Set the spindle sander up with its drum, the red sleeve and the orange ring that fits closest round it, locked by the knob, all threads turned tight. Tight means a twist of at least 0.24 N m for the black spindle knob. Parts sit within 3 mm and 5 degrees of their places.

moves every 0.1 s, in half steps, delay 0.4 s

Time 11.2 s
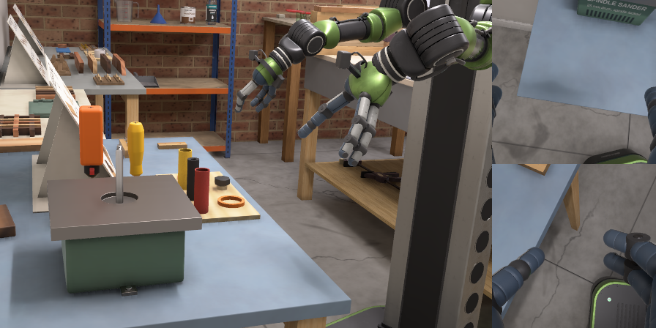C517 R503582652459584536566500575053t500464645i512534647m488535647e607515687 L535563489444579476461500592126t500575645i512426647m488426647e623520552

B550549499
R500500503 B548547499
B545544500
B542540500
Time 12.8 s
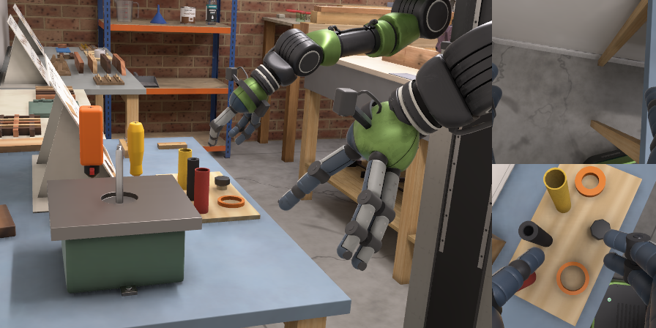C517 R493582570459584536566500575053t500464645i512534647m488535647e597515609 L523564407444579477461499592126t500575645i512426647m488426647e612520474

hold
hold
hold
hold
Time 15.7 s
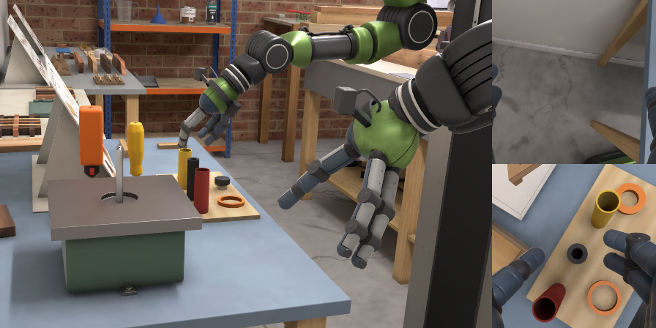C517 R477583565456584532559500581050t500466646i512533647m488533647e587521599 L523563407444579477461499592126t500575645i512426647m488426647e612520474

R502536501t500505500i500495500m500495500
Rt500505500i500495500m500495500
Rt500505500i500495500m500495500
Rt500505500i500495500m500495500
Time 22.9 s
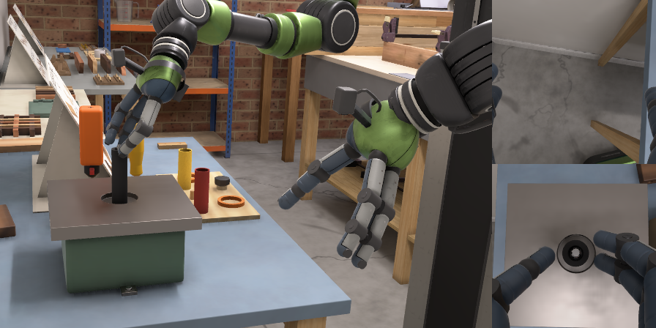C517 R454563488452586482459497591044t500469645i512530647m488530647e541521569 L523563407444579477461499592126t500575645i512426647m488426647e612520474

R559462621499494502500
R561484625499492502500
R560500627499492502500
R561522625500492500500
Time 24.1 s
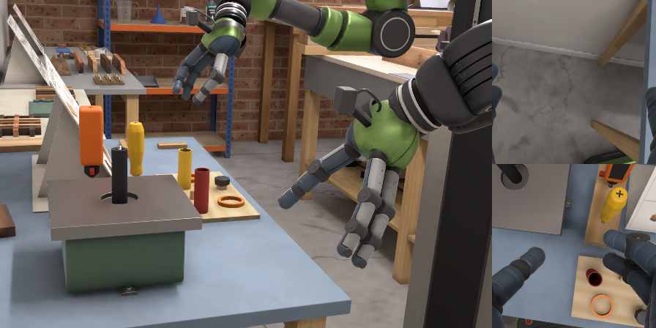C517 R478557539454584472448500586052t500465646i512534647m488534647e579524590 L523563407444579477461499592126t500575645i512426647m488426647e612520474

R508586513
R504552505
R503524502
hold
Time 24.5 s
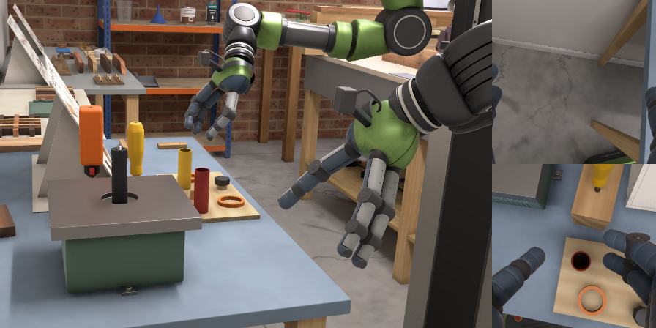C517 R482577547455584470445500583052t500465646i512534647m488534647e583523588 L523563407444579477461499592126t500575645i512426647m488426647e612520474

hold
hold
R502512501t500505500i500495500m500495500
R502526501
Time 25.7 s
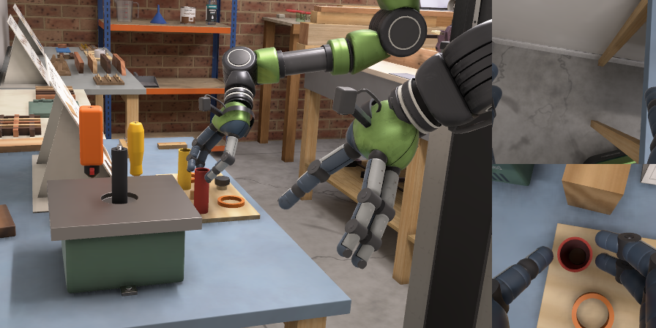C517 R483596548455584470444500583035t500474646i512526647m488525647e580524588 L523563407444579477461499592126t500575645i512426647m488426647e612520474

R502500501t500501500i500495500m500499500
R502498501i500498500
R502480501t500505498i500497499m500496499
R502456501t500510497i500495498m500493498
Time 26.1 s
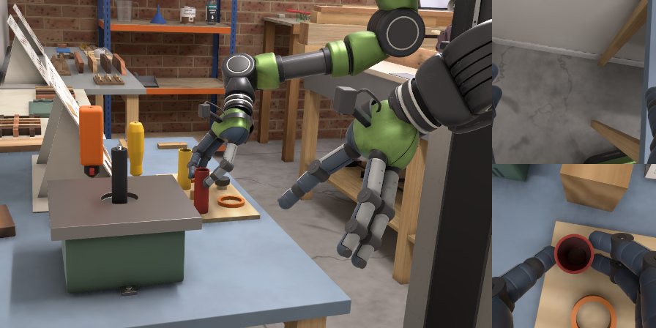C517 R483597548455584470445500583025t500479646i512520647m488521647e580524588 L523563407444579477461499592126t500575645i512426647m488426647e612520474

R500426500t500513496i500492497m500490497
R500404497
R496384489i500491497m500490497
R491372478500502500500
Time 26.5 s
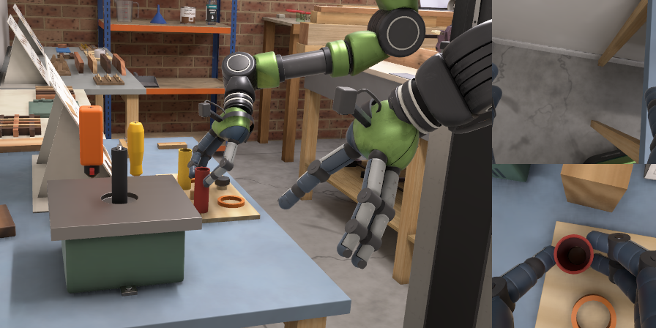C517 R483595548455584470445500583024t500479645i512519647m488520647e580524588 L523563407444579477461499592126t500575645i512426647m488426647e612520474

R484366465501504498500
R477370450
R469378434501504498500
R463388420500504497500
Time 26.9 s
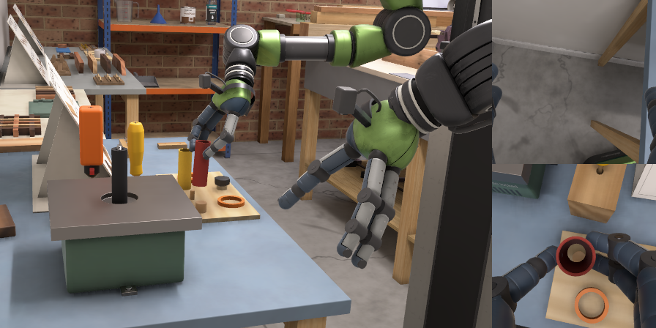C517 R482577546455584470445500583022t500481645i512519647m488520647e583523589 L523563407444579477461499592126t500575645i512426647m488426647e612520474

R457402408500504497500
R452416397500504497500
R447432388501504498500
R444446381501504498500
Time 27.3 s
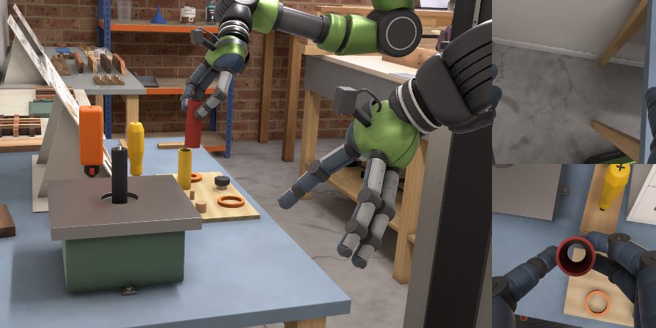C517 R477557537455585472447500585022t500481645i512519647m488520647e575524590 L523563407444579477461499592126t500575645i512426647m488426647e612520474

R442462377
R441476376498504499500
R441494376498504499500
R444510381
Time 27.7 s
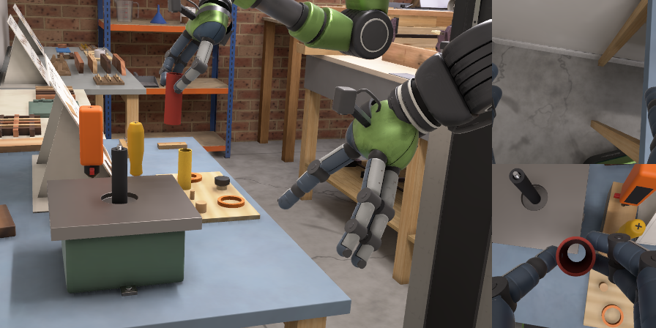C517 R468545518456586474449500586022t500481645i512519647m488520647e557525584 L523563407444579477461500592126t500575645i512426647m488426647e612520474

R456526405500502500500
R470534433
R484528465
hold
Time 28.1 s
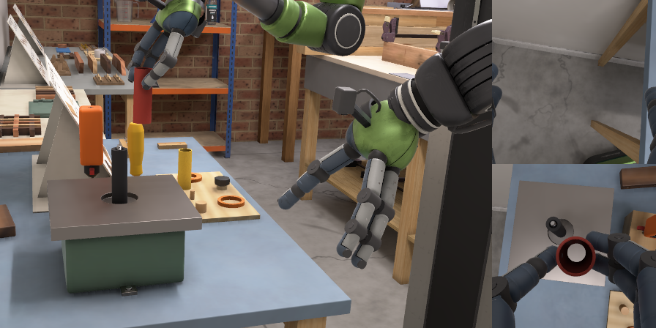C517 R458543498456586475451500587022t500481645i512519647m488520647e542522573 L523563407444579477461500592126t500575645i512426647m488426647e612520474

hold
hold
hold
hold
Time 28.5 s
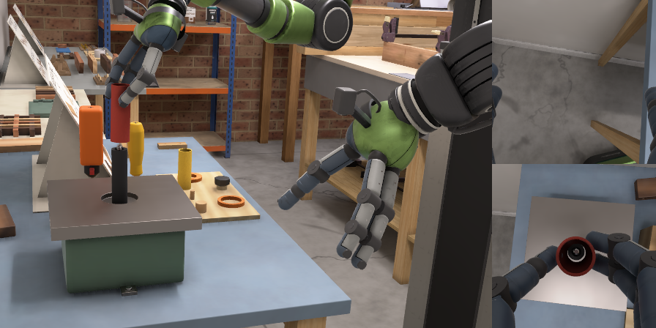C517 R453547488456587476452500587022t500481645i512519647m488520647e537520568 L523563407444579477461499592126t500575645i512426647m488426647e612520474

R502502501501500498500
R500504500504500498500
R501508498
R501510498504500498500
R502512501504500498500
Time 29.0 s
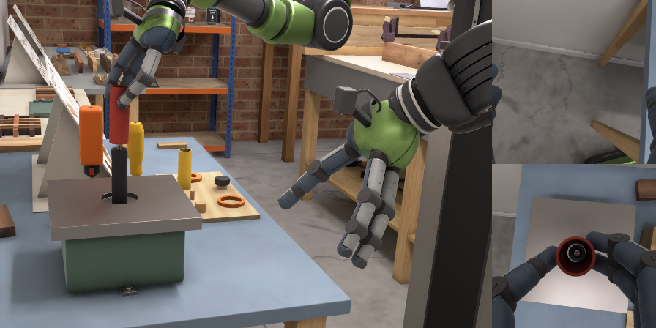C517 R453548488456586476451500587022t500481645i512519647m488520647e537520568 L523563407444579477461499592126t500575645i512426647m488426647e612520474

R502510501
R502512501
R502512501
R502510504
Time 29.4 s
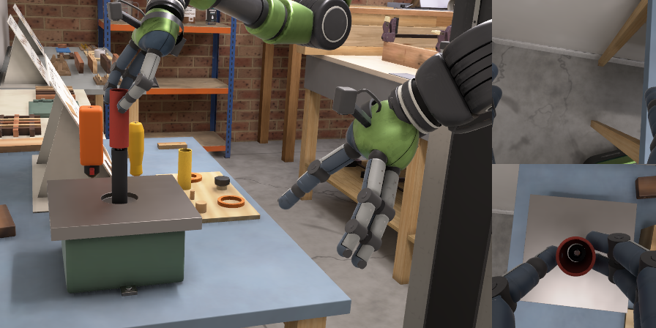C517 R453549488457588478451498587022t500481645i512519647m488520647e536520567 L523563407444579477461499592126t500575645i512426647m488426647e612520474

hold
hold
hold
R502520501
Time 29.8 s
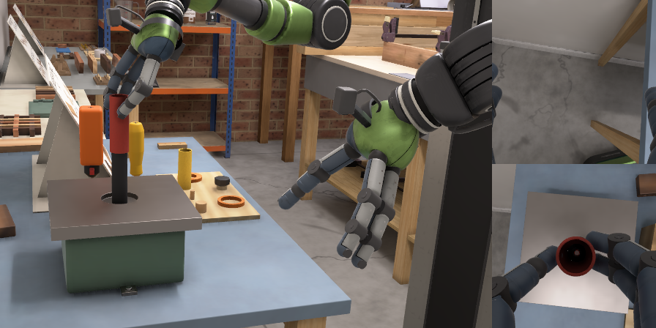C517 R453551488457588478451498587022t500481645i512519647m488520647e536520567 L523563407444579477461499592126t500575645i512426647m488426647e612520474

R502544501
R502566501
R502574501
R502576501
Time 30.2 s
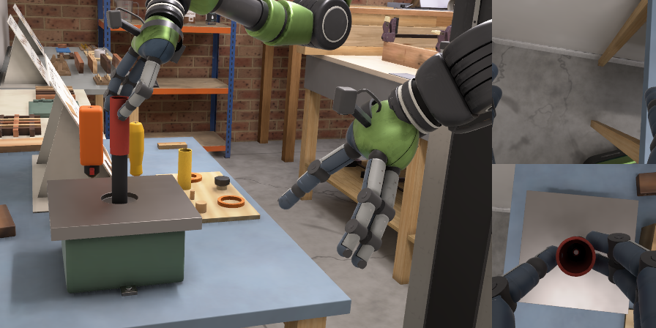C517 R453552488457588478451498587022t500481645i512519647m488520647e536520567 L523563407444579477461499592126t500575645i512426647m488426647e612520474

R502574501
R502560501
R502542501
Rt500510497m500489496
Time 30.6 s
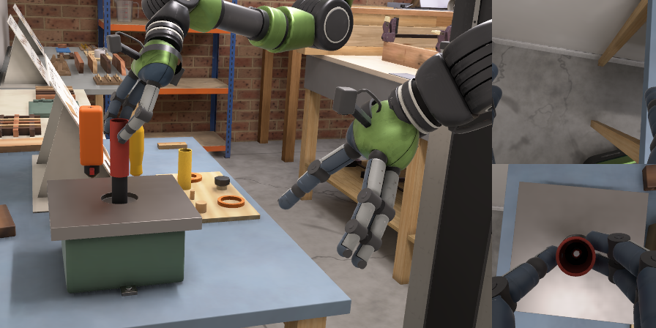C517 R453564488458588478451498587022t500481645i512519647m488520647e537520568 L523563407444579477461499592126t500575645i512426647m488426647e612520474

R502508504
hold
hold
R502500501
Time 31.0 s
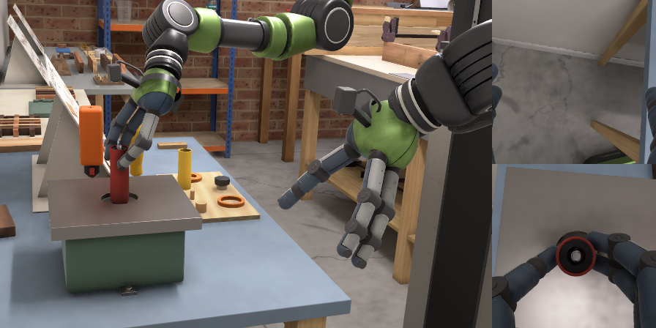C517 R453573488457588478451498587022t500481645i512519647m488520647e538520568 L523563407444579477461499592126t500575645i512426647m488426647e612520474

hold
Rt500505499i500496499m500495499
R502498501t500499500i500500501m500499500
Rt500498500i500502500m500501500
Rt500497500i500503500m500503500
R502486501t500497500i500504500m500504500
R502466501t500492500i500508500m500508500
R502446501t500485500i500515500m500515500
R502436501t500478500i500521500m500521500
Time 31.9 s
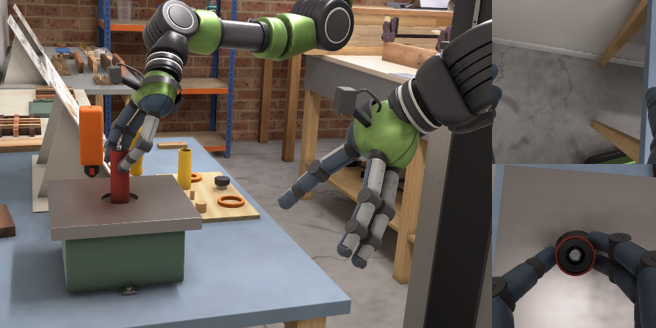C517 R453573488457588478451498587026t500478646i512521647m488522647e538520568 L523563407444579477461499592126t500575645i512426647m488426647e612520474

R502426507498502499500t500479500i500521500m500520500
R502416517500506497500
R506410542499514494500m500507499
R512412574499520492500i500503499
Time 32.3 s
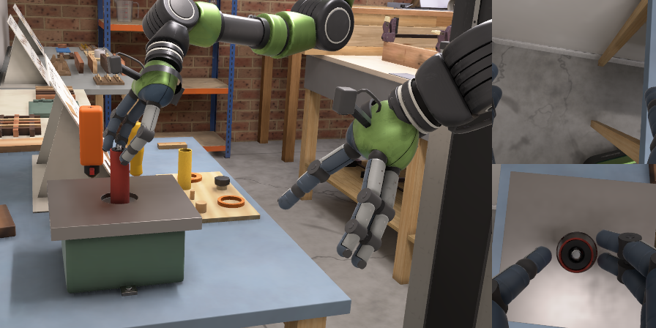C517 R453566488457588478451498587054t500464646i512535647m488535647e538520568 L523563407444579477461499592126t500575645i512426647m488426647e612520474

R518424603498526489500
R521440623498530489500
R522458634498534486500
R523474640498536486500
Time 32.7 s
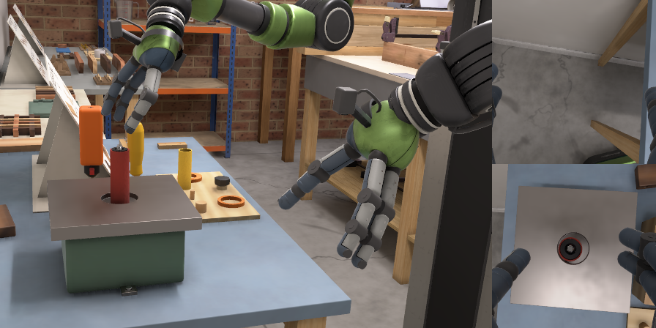C517 R454552493458589480457500590082t500450646i512548647m488549647e539521570 L523563407444579477461499592126t500575645i512426647m488426647e612520474

R522486641498538483500
R522496641498540483500
R521504643498544483500
R522512641499544482500
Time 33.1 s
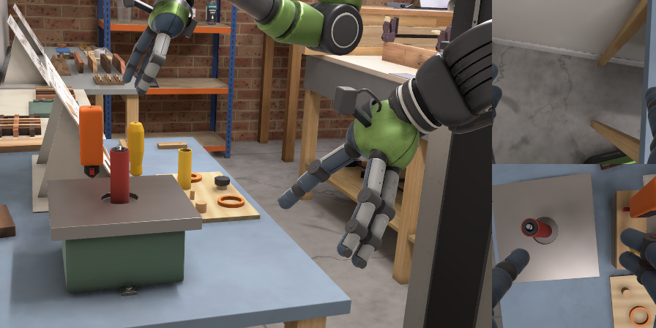C517 R458543515462591486474504597082t500450646i512549646m488549646e546524578 L523563407444579477461499592126t500575645i512426647m488426647e612520474

R522520641499546482500
R523528640499546482500
R521536638499546482500
R521544636499544482500
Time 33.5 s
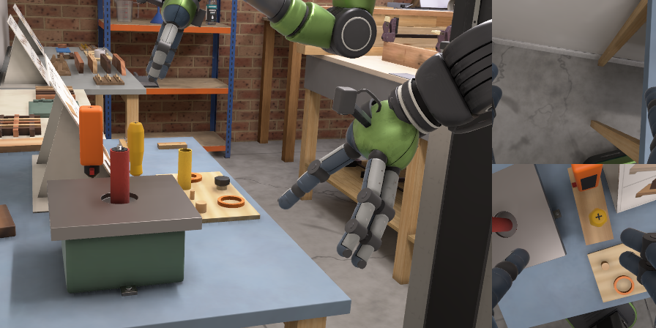C517 R461544538469595492498507600082t500450646i512549646m488549646e555525584 L523563407444579477461499592126t500575645i512426647m488426647e612520474

R521552633499544482500
R519562629499544482500
R518572623498542483500
R517582618498540483500
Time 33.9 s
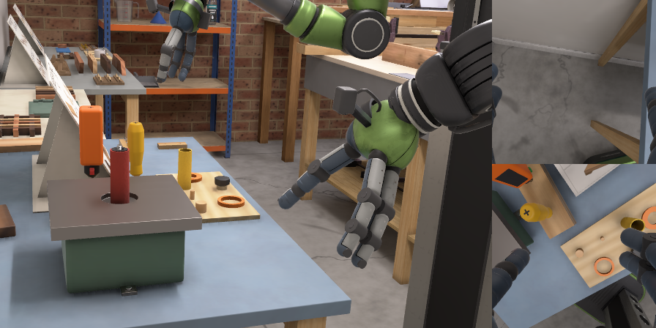C517 R465549561478598498525508597082t500450646i512549646m488549646e563525586 L523563407444579477461499592126t500575645i512426647m488426647e612520474

R517592608499538484500
R515602596499536484500
R515614581500534487500
R511624566498532489500
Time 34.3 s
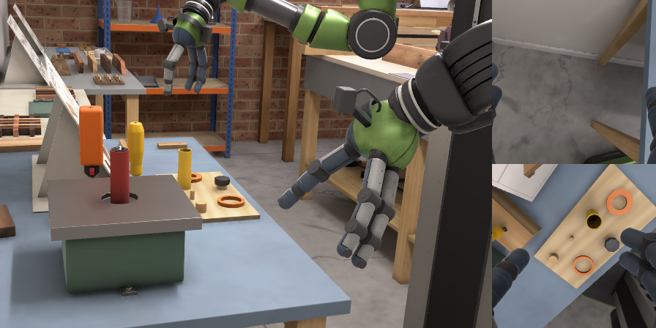C517 R468561582488599500548506587082t500450646i512549646m488549646e567525586 L523563407444579477461499592126t500575645i512426647m488426647e612520474

R508630546500526490500
R506630529500520493500
R504618515501512496500
R502598507
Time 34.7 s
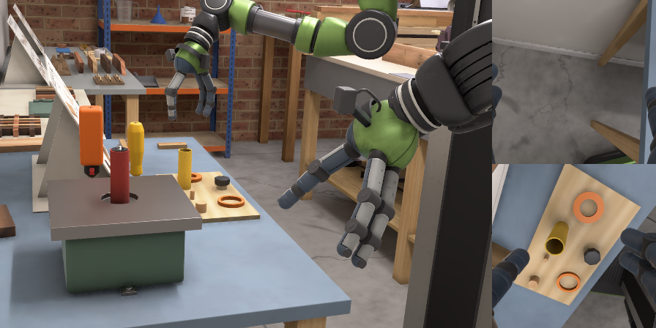C517 R471579596497600500565502576082t500450646i512549646m488549646e567525585 L523563407444579477461499592126t500575645i512426647m488426647e612520474

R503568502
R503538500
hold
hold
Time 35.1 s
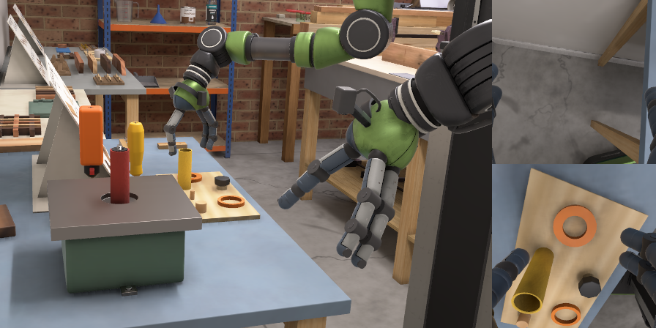C517 R471600600501600500572500569082t500450646i512549646m488549646e564525586 L523563407444579477461500592126t500575645i512426647m488426647e612520474

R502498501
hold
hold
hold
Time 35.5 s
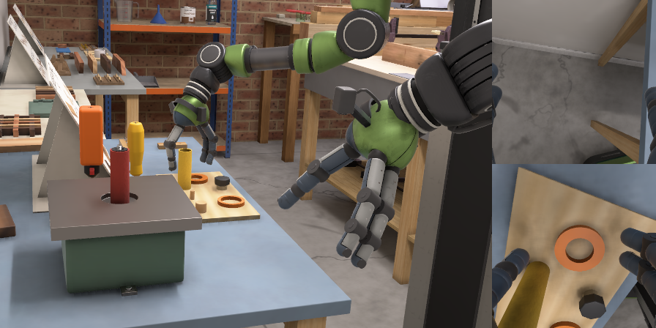C517 R471604600500600500572500569082t500450646i512549646m488549646e563525586 L523563407444579477461500592126t500575645i512426647m488426647e612520474

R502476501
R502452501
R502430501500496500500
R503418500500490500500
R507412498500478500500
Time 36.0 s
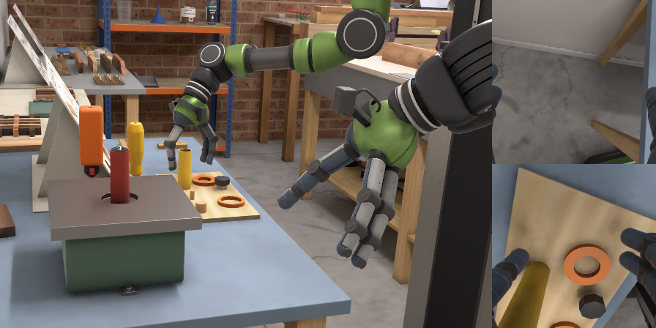C517 R471604600500600500572500569082t500450646i512549646m488549646e563525586 L523563407444579477461500592126t500575645i512426647m488426647e612520474

R511410496500466500500
R515416494500458500500
R519426492500454500500
R528444486500452500500
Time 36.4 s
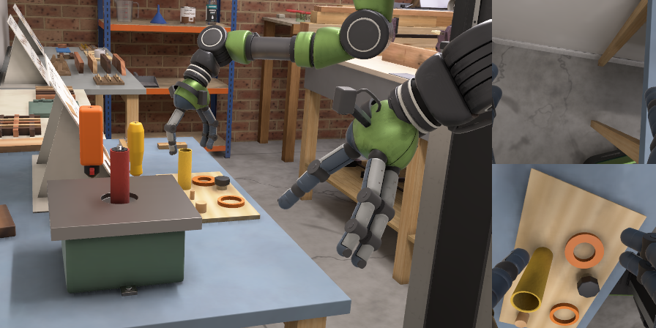C517 R472591600500600500568500573082t500450646i512549646m488549646e565525585 L523563407444579477461500592126t500575645i512426647m488426647e612520474

R536468482501452498500
R537504480500452497500
R529536484498454499500
R520564490498454499500
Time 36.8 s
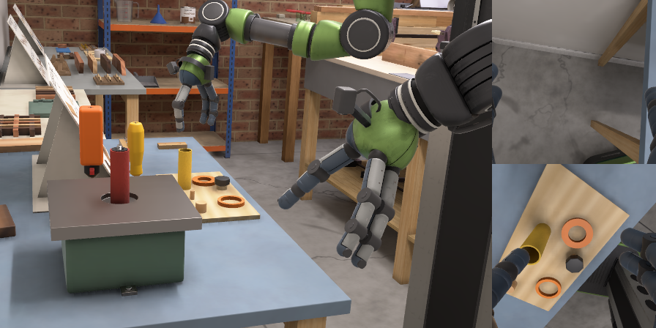C517 R474578599499600501548500588082t500450646i512549646m488549646e565525585 L523563407444579477461500592126t500575645i512426647m488426647e612520474

R514578495500454500500
R508592499500460500500
R506600499500470500500
R503594500500482500500
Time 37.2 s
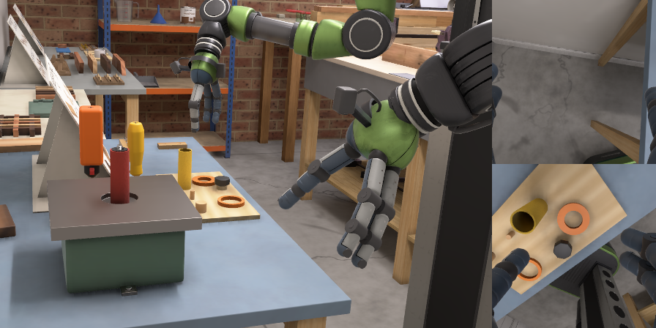C517 R479582596500600500523500597082t500450646i512549646m488549646e565525585 L523563407444579477461499592126t500575645i512426647m488426647e612520474

R503578500
R504548501
hold
hold
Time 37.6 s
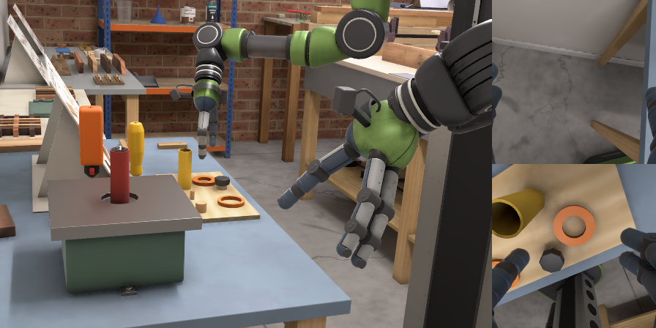C517 R480598595500600501503499600082t500450646i512549646m488549646e561525586 L523563407444579477461500592126t500575645i512426647m488426647e612520474

R502500501
hold
hold
R500514500t500508500i500495500m500495500
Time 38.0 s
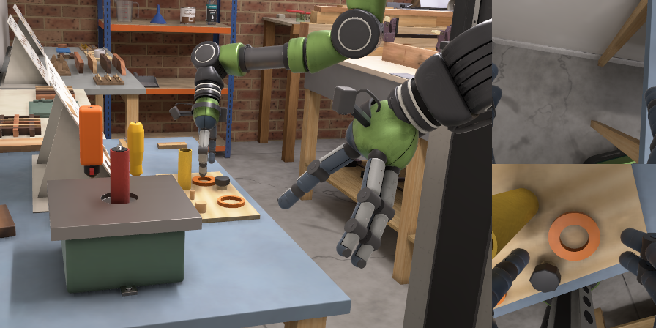C517 R481604595500600501502499600082t500450646i512549646m488549646e560525587 L523563407444579477461500592126t500575645i512426647m488426647e612520474

R500530500t500510500
R500538500t500504499i500495500m500495500
R502534501t500504499i500495500m500495500
R503526500t500502500i500495500m500495500
R503518500t500502500i500499500m500499500
R502510501t500506500i500496500m500496500
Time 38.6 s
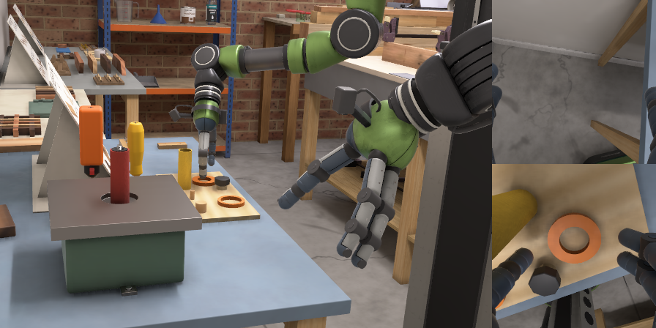C517 R480607595500600501502499600071t500457646i512545646m488545646e559525587 L523563407444579477461499592126t500575645i512426647m488426647e612520474

Rt500502500i500499500m500499500
Rt500506500i500495500m500495500
Rt500499500i500499500m500499500
Rt500498500
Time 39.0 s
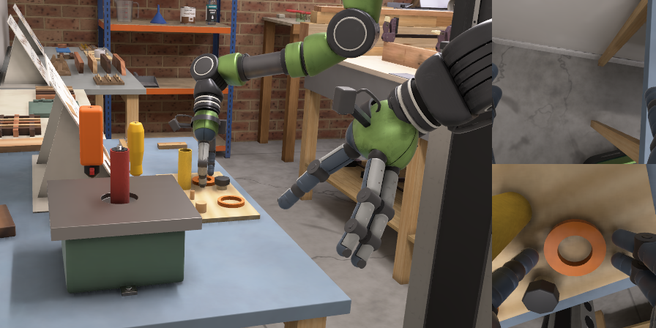C517 R480612595500600501502499600065t500459645i512541646m488541646e558525588 L523563407444579477461500592126t500575645i512426647m488426647e612520474

hold
Rt500505500i500495500m500495500
Rt500505500
hold
Rt500505500i500495500m500495500
Rt500500501i500495500m500500501
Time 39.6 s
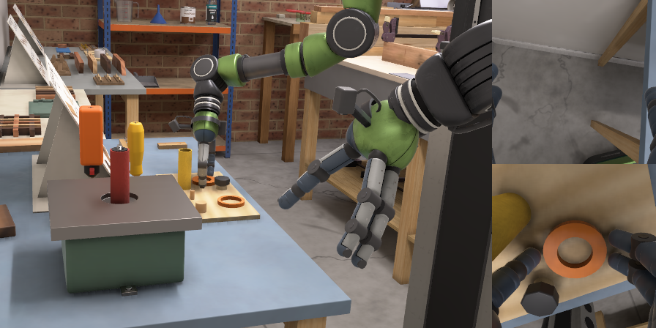C517 R480612595500600501502499600060t500461645i512538646m488538646e557525588 L523563407444579477461500592126t500575645i512426647m488426647e612520474

R502502501i500499500
Rt500504500i500498500m500498500
Rt500505499m500496499
R503496500t500506499i500497500
R503480500
R502466501i500496499
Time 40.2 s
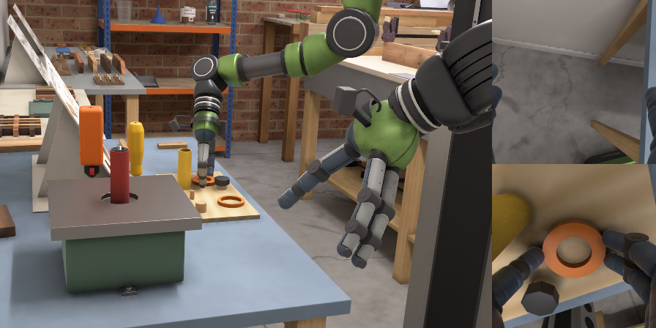C517 R480612595500600500502500600053t500464646i512533647m488534647e557525588 L523563407444579477461499592126t500575645i512426647m488426647e612520474

R502454501
R502452501
R503450500
R501438498
R501418496
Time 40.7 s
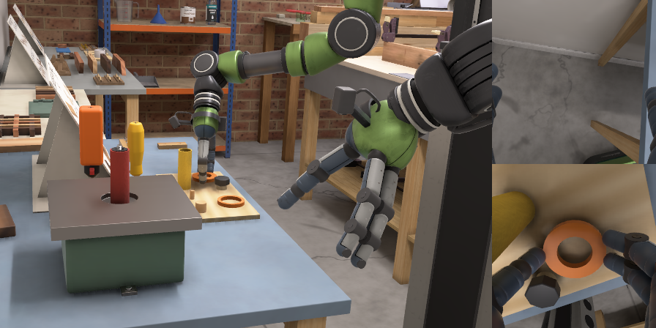C517 R480608595500600501502499600052t500465645i512533647m488534647e559525587 L523563407444579477461500592126t500575645i512426647m488426647e612520474

R498396489500498500500
R496378479
R492370464500496500500
R489368452498496499500
